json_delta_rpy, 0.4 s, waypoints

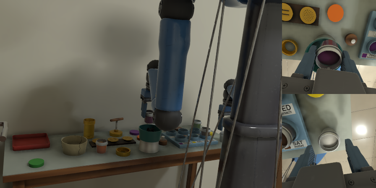R 424 -245 82, 0 0 -100, 23 -97 0, 66. L 369 195 160, 15 0 -99, 17 -99 3, 53. Base. Camera -794 512 488, 96 -22 -19, -21 -97 8

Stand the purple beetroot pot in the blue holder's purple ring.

{"right": {"position": {"x": 0.2, "y": -0.2, "z": 0.2}}, "left": {"position": {"x": 28.6, "y": -146.4, "z": -10.9}, "rotation": {"roll": -2.8, "pitch": 2.8, "yaw": -0.4}, "grip": 0.50}, "base": {"forward": 0.1, "left": 0.0, "turn_left": 0.0}}
